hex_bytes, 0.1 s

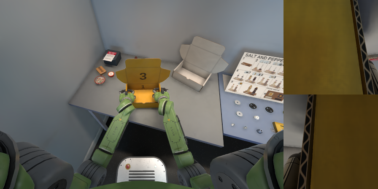R 122 690 482, -1 57 82, -100 1 -2, 5, tips 17 -13 145, 18 8 142, -18 7 143, -18 -13 144. L -101 697 472, -8 60 80, -100 -2 -8, 16, tips 17 15 146, 18 -17 144, -18 -7 144, -18 14 145. Base. Head 0 57. Camera 734, 0 83 55, 100 0 0

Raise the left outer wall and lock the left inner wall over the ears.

800800800800800800FFF800800800800800800800800800800800800800800800800800800FD2800800800800800800800800800800800800800800800800800
